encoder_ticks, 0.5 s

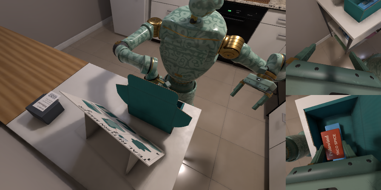R joints 102 16 -72 85 -126 109 -57, 573 5 887, 1 30 -95, 100 -1 0, 55. L joints -11 59 63 144 -122 104 -52, 410 372 940, 64 -26 -72, -65 -69 -32, 110. Torso joints 157. Base. Camera 1014 156 1469, -57 -31 -76, -49 87 1
3213,2233,1229,3020,617,3289,1404,55,1927,2723,2770,3685,656,3234,1453,110,157,0,0,2048

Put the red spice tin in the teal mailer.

3167,2231,1210,3011,600,3239,1404,72,1927,2724,2768,3685,656,3232,1454,110,157,0,0,2048
